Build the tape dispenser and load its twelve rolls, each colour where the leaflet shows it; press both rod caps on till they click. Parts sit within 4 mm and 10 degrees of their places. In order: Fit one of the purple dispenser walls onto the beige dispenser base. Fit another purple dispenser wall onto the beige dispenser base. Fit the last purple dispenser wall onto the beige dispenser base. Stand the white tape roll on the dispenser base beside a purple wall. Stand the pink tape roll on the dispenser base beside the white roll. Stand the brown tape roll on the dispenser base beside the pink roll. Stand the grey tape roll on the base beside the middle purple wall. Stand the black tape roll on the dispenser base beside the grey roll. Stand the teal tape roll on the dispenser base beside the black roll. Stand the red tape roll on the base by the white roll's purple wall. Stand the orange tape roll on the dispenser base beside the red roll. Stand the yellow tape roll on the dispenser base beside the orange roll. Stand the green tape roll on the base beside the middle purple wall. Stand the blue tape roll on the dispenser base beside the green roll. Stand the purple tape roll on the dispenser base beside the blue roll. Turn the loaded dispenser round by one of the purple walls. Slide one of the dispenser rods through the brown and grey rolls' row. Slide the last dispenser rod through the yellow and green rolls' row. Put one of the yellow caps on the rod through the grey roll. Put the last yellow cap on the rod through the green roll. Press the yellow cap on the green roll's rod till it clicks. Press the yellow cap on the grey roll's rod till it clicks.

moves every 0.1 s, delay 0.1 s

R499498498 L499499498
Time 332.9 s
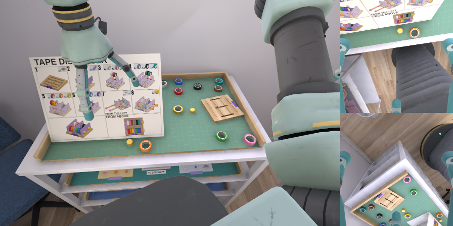C547 R618557322500600500410500457142t500418647i571541647m429541647e552512337 L459562328500600500591500542142t500582647i571459647m429459647e407512280 E475546

R499492498
R500481498
R500469499
R500461499
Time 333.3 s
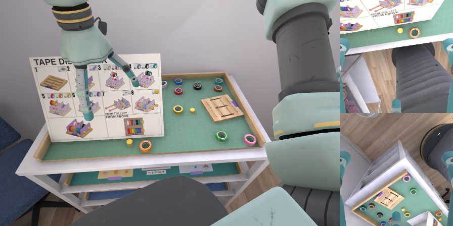C547 R618552322500600500410500457142t500418647i571541647m429541647e551508335 L458562328500600500591500542142t500582647i571459647m429459647e407511280 E475546

R499462498
R499467498
R499478498 L500499499
R500488499
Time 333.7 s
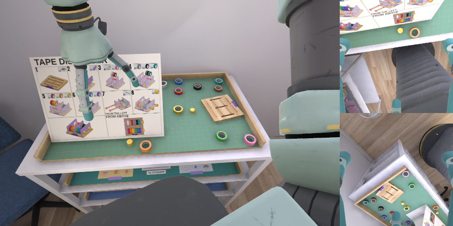C547 R618540322500600500410500457142t500418647i571541647m429541647e551499329 L459562328500600500591500542142t500582647i571459647m429459647e407512281 E475546

hold
hold
hold
hold
hold
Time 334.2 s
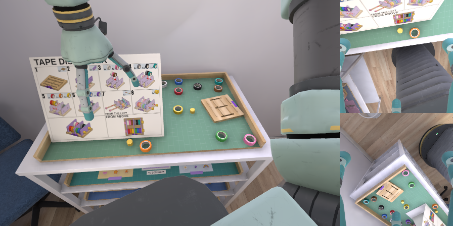C547 R618539322500600500410500457142t500418647i571541647m429541647e551498329 L459562328500600500591500542142t500582647i571459647m429459647e407512281 E475546

R499498498
R499497497
hold
hold
R499498498
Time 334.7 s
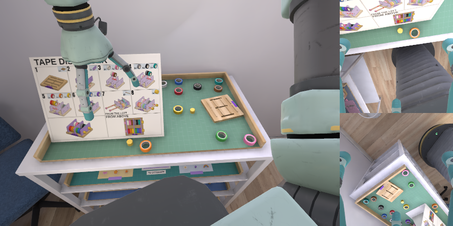C547 R618539322500600500410500457142t500418647i571541647m429541647e551498329 L459562328500600500591500542142t500582647i571459647m429459647e407512281 E475546

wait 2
L490495489500497500500
L479491478500494500500
L466487467501490500500
L460486461500488500500
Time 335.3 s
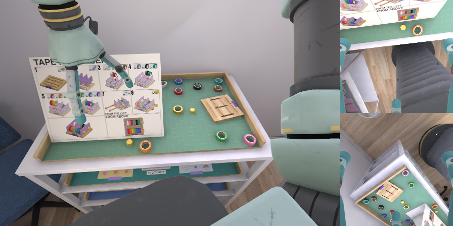C547 R618539322500600500410500457142t500418647i571541647m429541647e551498328 L452560322500600500588500548142t500582647i571459647m429459647e400510275 E475546

L457485457500487500500
L456484457500487500500
L456484457500487500500
L456483457500487500500
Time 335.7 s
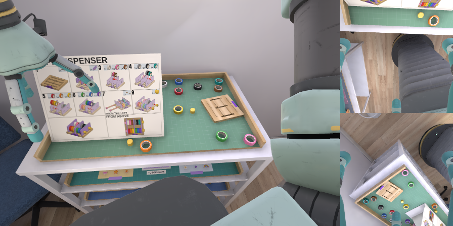C547 R618539322500600500410500457142t500418647i571541647m429541647e551498329 L436554307500600501578500562142t500582647i571459647m429459647e385508259 E475546

L457484457499487500500
L456484457499487500500
L456484457499487500500
L456484457500487500500
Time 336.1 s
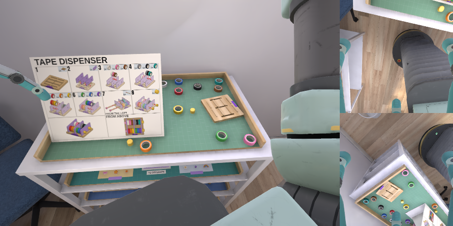C547 R618539322500600500410500457142t500418647i571541647m429541647e552498329 L420549291500600500567500575142t500582647i571459647m429459647e374508240 E475546

L456484457500488500500
L457484457500488500500
L457484458499488500500
L460485460499488501500
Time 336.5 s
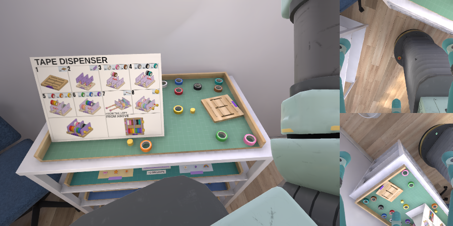C547 R618539322500600500410500457142t500418647i571541647m429541647e552498329 L403543275501600501554499584142t500582647i571459647m429459647e368509219 E475546

L466487466500489501500
L474490474500492501500
L485494484500495500500
hold
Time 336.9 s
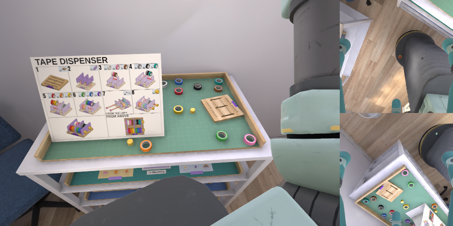C547 R618539322500600500410500457142t500418647i571541647m429541647e552498329 L393539265501600501544499590142t500582647i571459647m429459647e367511207 E475546

hold
hold
hold
hold
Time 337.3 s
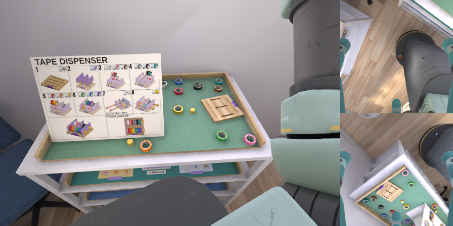C547 R618539322500600500410500457142t500418647i571541647m429541647e551498329 L393539265500600501544499590142t500582647i571459647m429459647e367511206 E475546

hold
L500498498
L500497498
hold
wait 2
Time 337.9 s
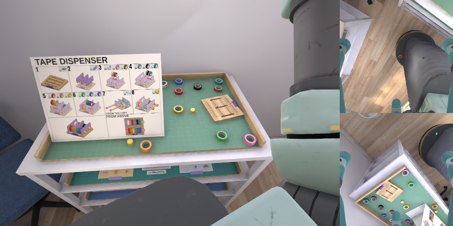C547 R618539322500600500410500457142t500418647i571541647m429541647e552498329 L392539265500600501544499590142t500582647i571459647m429459647e367510206 E475546

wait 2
R500499498500502500500
R501498496500504499500
R501497495500507499500
R501495494499509498500
R501495493499511498500
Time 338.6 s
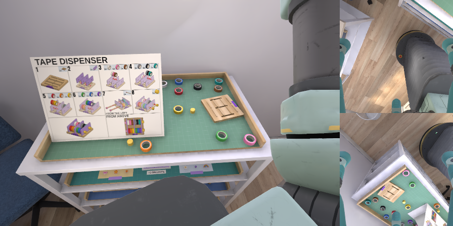C547 R618538321501600500407501463142t500418647i571541647m429541647e552499330 L392539265500600501544499590142t500582647i571459647m429459647e368510206 E475546

R502494491499513497500
R502493490499516497500
R501492489499519496500e498504503
R500491488499521496500
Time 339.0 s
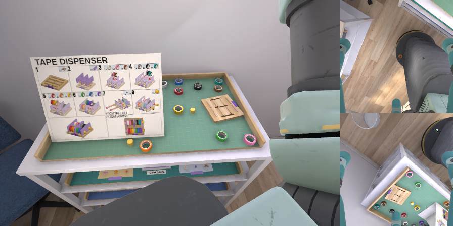C547 R619536318505600498402504480142t500418647i571541647m429541647e552501331 L392539265500600501544499590142t500582647i571459647m429459647e368510206 E475546

R500489487499523495500
R500488486500525494500e498507505
R499488486500527493500e497507505
R498487485501529493500e497508505
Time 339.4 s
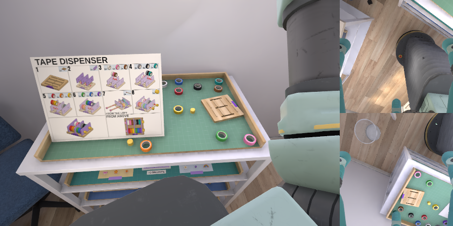C547 R619532314510599495401511511142t500418647i571541647m429541647e551503332 L392539265500600501544499590142t500582647i571459647m429459647e367510206 E475546

R497486485501531492500e498509506
R496485484502533491500e498510506
R495484484503534490500e497510506
R493483484504536489500e497511506
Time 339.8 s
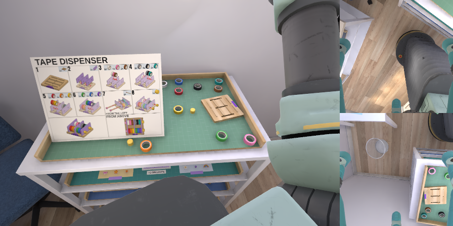C547 R617527308518598491415521549142t500418647i571541647m429541647e551506334 L392539265500600501544499590142t500582647i571459647m429459647e367510206 E475546

R492482485505537488500e497512507
R490482486506538487500e497513507
R489482486507539485500e497513507
R487481486509541484500e496514507
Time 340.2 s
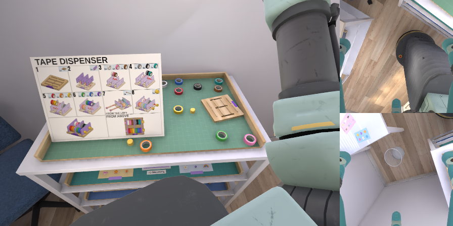C547 R614521303529595486452527584142t500418647i571541647m429541647e550510337 L392539265500600501544499590142t500582647i571459647m429459647e368510206 E475546

R485481487511541483500e497514507
R483481489512542482500e497514507
R482481490514542480500e496516508
R480482491515542479500e496517508 L501499499
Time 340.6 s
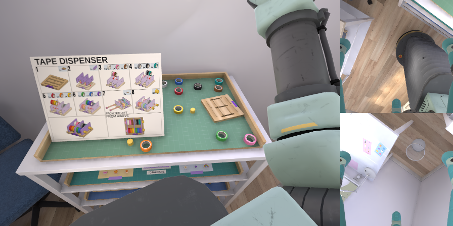C547 R609514298541589480508518598142t500418647i571541647m429541647e550514339 L392539265500600501544499590142t500582647i571459647m429459647e368510206 E475546

R478483492518541477500e497517507
R476484494520541476500e496517507
R475484496522540474500e496518507
R474485497523539473500e496518507
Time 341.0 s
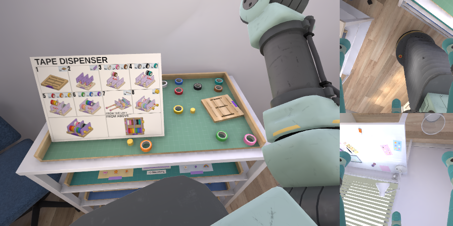C547 R600507296555580474559485580142t500418647i571541647m429541647e549520341 L393539265500600501544499590142t500582647i571459647m429459647e368510206 E475546

R473487498525537472500e497518506
R471489500527535471500e497519506
R470491501529534469500e497521506
R470493502531532468500e496522506
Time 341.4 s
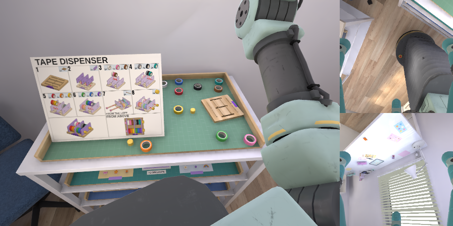C547 R590502296569566469573440534142t500418647i571541647m429541647e549527344 L393539265500600501544499590142t500582647i571459647m429459647e368510206 E475546

R470495503533529467500e496521505
R469497504534526466500e498522505
R467499503535525465500e499524505
R465503499536526464500e505523504
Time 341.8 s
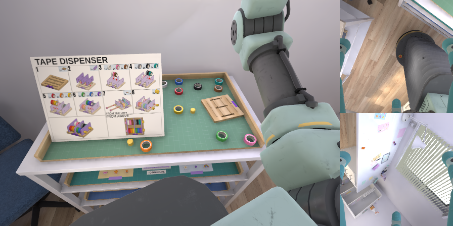C547 R578500297581546464541412479142t500418647i571541647m429541647e549535345 L393539265500600501544499590142t500582647i571459647m429459647e368510206 E475546

R462510492536529463500e513523503
R459517485534534464500
R457524481528536468500
R455528485521535472500
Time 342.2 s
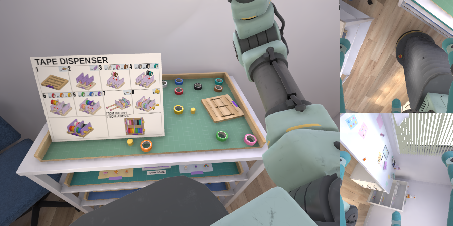C547 R563504294581526448482426436142t500418647i571541647m429541647e557542346 L393539265501600501544499590142t500582647i571459647m429459647e368510206 E475546

R454526494512532476500e533510496
R454522506504529480500e528506495
R455519514498526484500e525502495
R457520517496524490500e518500496
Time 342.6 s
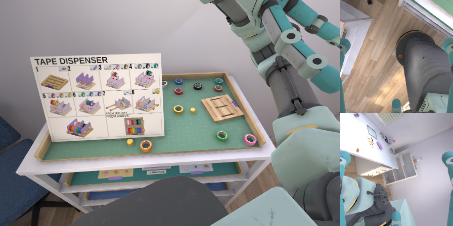C547 R545513292561511422437447443142t500418647i571541647m429541647e568544344 L393539265501600501544499590142t500582647i571459647m429459647e368510206 E475546

R462523512500523499500e516490495
R469527504507520511500e515477493
R478526498514515522500e516466490
R485523496518509528500e515461488
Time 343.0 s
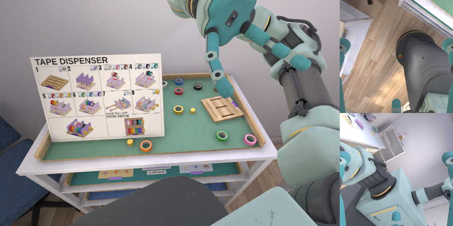C547 R530523296537514408425446462142t500418647i571541647m429541647e575537341 L393539265500600501544499590142t500582647i571459647m429459647e368510206 E475546

R490521499520504530500e515462486
R494519504521501529500e515463484
R497518510522498528500e515466483
R499516514522495526500e515469482
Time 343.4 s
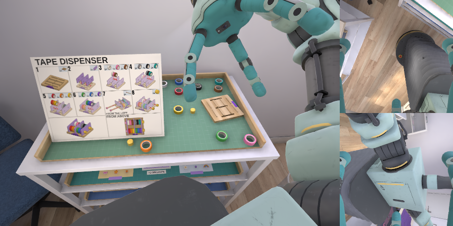C547 R526532297521547414445433450142t500418647i571541647m429541647e581523336 L393539265501600501544499590142t500582647i571459647m429459647e368510206 E475546

R501514517522492524500e514471481
R504511519522491521500e515473480
R506508521522490519500e515476480
R508506522521489517500e515478480
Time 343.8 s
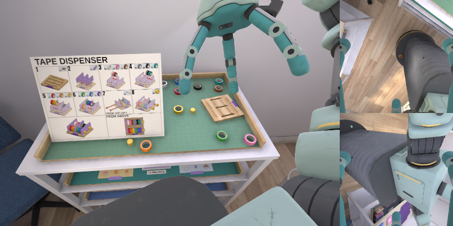C547 R526538305510573433471437427142t500418647i571541647m429541647e587513328 L393539265501600501544499590142t500582647i571459647m429459647e368510206 E475546

R510504523520488515500e515482481
R512502524520487513500e514484481
R513500523519487510500e513486482
R513499522518487508500e512487482
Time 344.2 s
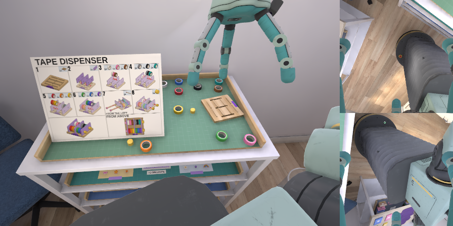C547 R529540315503589455495455411142t500418647i571541647m429541647e593507321 L393539265500600501544499590142t500582647i571459647m429459647e368510206 E475546

R513497521517488507500e512489483
R514496520516488506500e511491484
R514495518514489504500e510492486
R514495517513490503500e509493487
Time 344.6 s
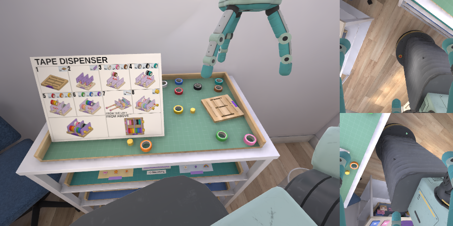C547 R534540324500597476513476404142t500418647i571541647m429541647e597503315 L393539265500600501544499590142t500582647i571459647m429459647e368510206 E475546

R513494515512491502500e508494488
R512494513511491502500e507496489
R511494511509492501500e506497491
R510495510508494500500e505497493
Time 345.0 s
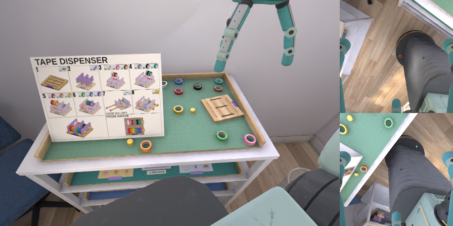C547 R538538330500599490525490404142t500418647i571541647m429541647e601502310 L392539265500600501544499590142t500582647i571459647m429459647e368510206 E475546

R509496508507495500500e504497494
R507496506505495500500
R506497504504496500500
R504497502
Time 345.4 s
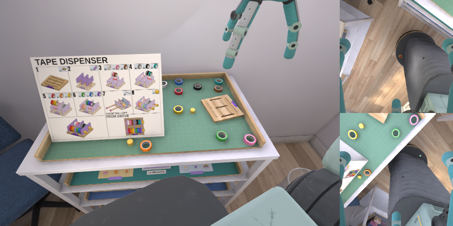C547 R541537334500600498532498405142t500418647i571541647m429541647e602501308 L392539265500600501544499590142t500582647i571459647m429459647e367510206 E475546

R502498501502499500500
hold
hold
hold
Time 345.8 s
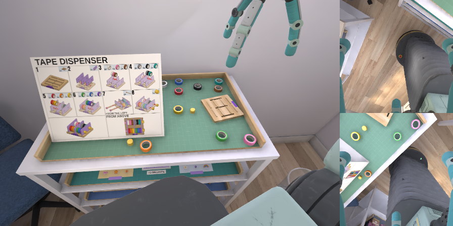C547 R542537334500600500533500406142t500418647i571541647m429541647e603501307 L392539265500600501544499590142t500582647i571459647m429459647e367510206 E475546

hold
hold
R502499499
hold
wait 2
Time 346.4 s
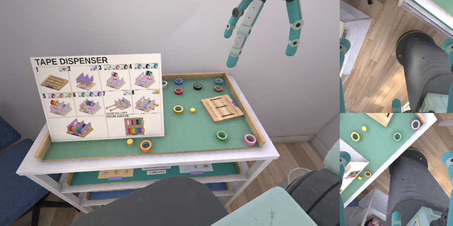C547 R542537334500600500533500406142t500418647i571541647m429541647e603501307 L392539265500600501544499590142t500582647i571459647m429459647e367510206 E475546

hold
R501497499 L500497499
R501492499e499492500 L501491499e500492503
R501485499e499484501 L501484499e500485503
R500477498e498477501 L501477499e500478502
R500472498e497474501 L500473498e501474502
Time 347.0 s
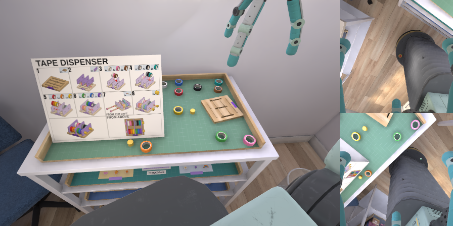C547 R543536334500600500533500406142t500418647i571541647m429541647e603500307 L393538265500600501544499590142t500582647i571459647m429459647e368509206 E475546

R500470499e497473500 L500471498e502472502
R501470499e497473500 L500470499e502472502
R501475499e498476501 L501474499e500475503
R501477499e499476501 L501476499e500476503
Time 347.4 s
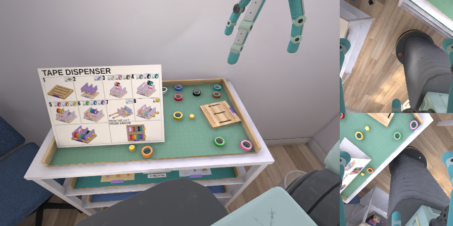C547 R543535334500600500533500406142t500418647i571541647m429541647e603499307 L392537265501600501544499590142t500582647i571459647m429459647e368508206 E475546

R500477499e499476502 L501476499e500476502
R500475499e498475502 L500475499e500475502
R501475499e498475502 L500475498e500475502
R501473499e498475501 L500474498e500475502
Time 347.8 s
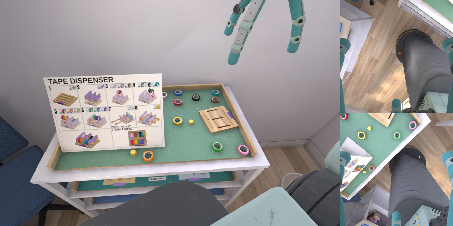C547 R542535334500600500533500406142t500418647i571541647m429541647e603499307 L393537265500600501544499590142t500582647i571459647m429459647e368508206 E475546

R501474499e498475501 L501475498e500476502
R500475498e498476501 L501475499e500475503
R501476498e499476502 L501476499e500476503
R501476499e499476502 L500476499e500475502
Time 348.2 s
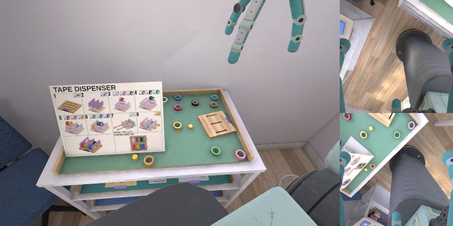C547 R542535334500600500533500406142t500418647i571541647m429541647e603499306 L393537265500600501544499590142t500582647i571459647m429459647e368508206 E475546

R501477499e499476502 L500477499e499476502
R500481499e500478503 L500480499e498479502
R500487499e500485503 L501486499e498486503
R501493499e499493503
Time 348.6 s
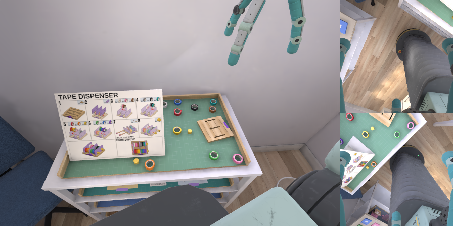C547 R542536334500600500533500406142t500418647i571541647m429541647e603500307 L392538265500600501544499590142t500582647i571459647m429459647e368509206 E475546

hold
hold
hold
hold
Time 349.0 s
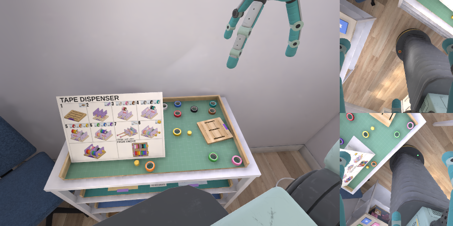C547 R543537334500600500533500406142t500418647i571541647m429541647e603502307 L393539265500600501544499590142t500582647i571459647m429459647e367511206 E475546

hold
B500500499
B501500494
B501501486
B502501476
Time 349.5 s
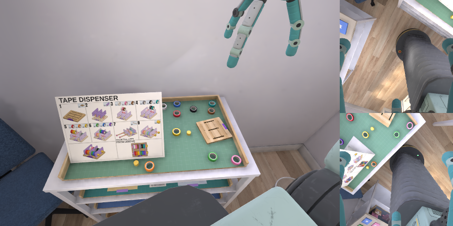C547 R543537334500600500533500406142t500418647i571541647m429541647e603501307 L393539265500600501544499590142t500582647i571459647m429459647e367511206 E475546

B503501467
B504501459
B505502451
R501499499 B506502444
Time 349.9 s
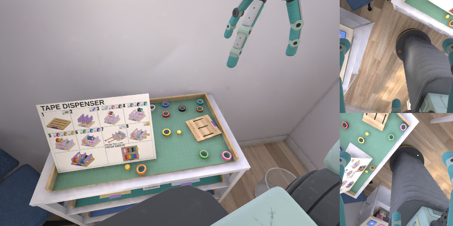C547 R543537334500600500533500406142t500418647i571541647m429541647e603501307 L393539265500600501544499590142t500582647i571459647m429459647e367511206 E475546

B506503437
B506503431
B507503426
B508502422
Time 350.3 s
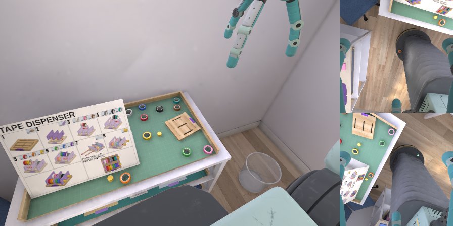C547 R543537334500600500533500406142t500418647i571541647m429541647e603501307 L393539265501600501544499590142t500582647i571459647m429459647e368510206 E475546

B508503419
B508503417
B508503416
B508503416
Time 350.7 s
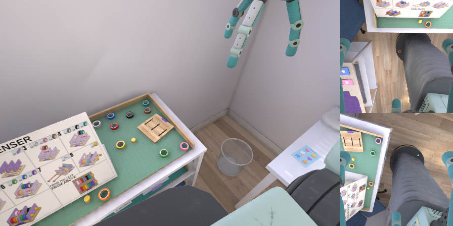C547 R543537334500600500533500406142t500418647i571541647m429541647e603501307 L393539265501600500544499590142t500582647i571459647m429459647e368510206 E475546

B508503417
B508503419
B507503422
B507502425
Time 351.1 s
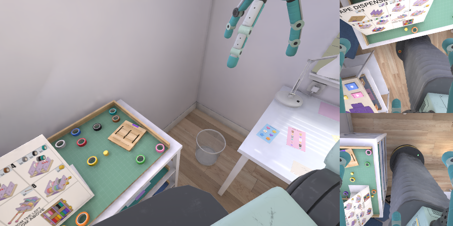C547 R543537334500600500533500406142t500418647i571541647m429541647e603501307 L393539265500600500544499590142t500582647i571459647m429459647e367510206 E475546

B507502430
B506502437
B505502444
B505502450
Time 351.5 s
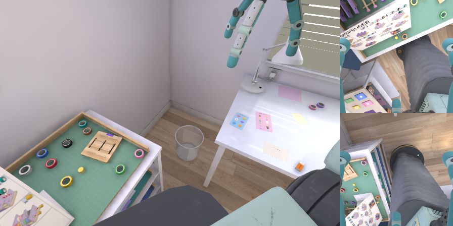C547 R543537334500600500533500406142t500418647i571541647m429541647e603501307 L393539265500600500544499590142t500582647i571459647m429459647e367510206 E475546

B504502458
B503502467
B502501476
L500499498 B502501484
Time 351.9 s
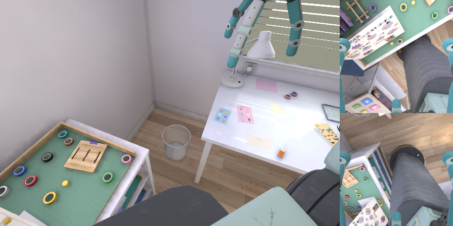C547 R543537334500600500533500406142t500418647i571541647m429541647e603501307 L393539265500600501544499590142t500582647i571459647m429459647e368510205 E475546

hold
hold
hold
hold
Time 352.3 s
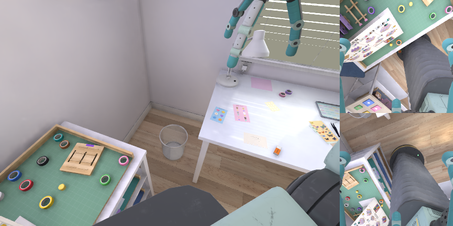C547 R543537334500600500533500406142t500418647i571541647m429541647e603501307 L393539265500600501544499590142t500582647i571459647m429459647e367510206 E475546

hold
hold
E502500
E517502
E545505
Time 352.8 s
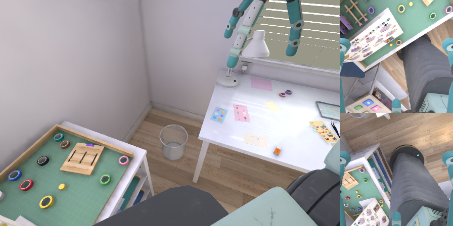C547 R543537334500600500532500405142t500418647i571541647m429541647e603501307 L393539265500600501544499590142t500582647i571459647m429459647e367510207 E475546

E580508
E611511
E632513
E638514
